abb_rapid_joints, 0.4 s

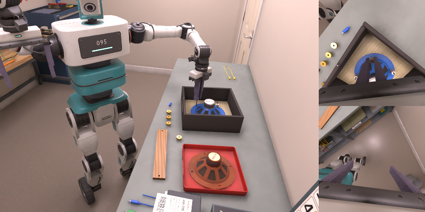R joints -1 120 36 116 -47 103 -139, 297 -325 361, 0 0 -100, 0 -100 0, 128. L joints 69 80 -74 109 -95 87 35, 392 417 79, 0 0 -100, -11 99 0, 15. Torso joints 401. Base. Camera 1121 -373 717, -67 49 -55, 58 82 2
T_ROB_R: MoveAbsJ [-1.5,119.5,36.2,116.0,-47.5,103.1,-138.6], vmax, fine, tool0;
T_ROB_R: g_MoveTo 128.0;
T_ROB_L: MoveAbsJ [69.3,80.2,-74.0,109.2,-94.6,86.8,35.1], vmax, fine, tool0;
T_ROB_L: g_MoveTo 14.5;
Set_torso [400.8];
Set_base [0.0,0.0,0.0];

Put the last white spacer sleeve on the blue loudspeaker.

T_ROB_L: MoveAbsJ [68.6,80.1,-74.4,109.1,-95.1,85.8,35.2], vmax, fine, tool0;
T_ROB_L: g_MoveTo 12.3;
Set_base [0.1,0.0,0.0];
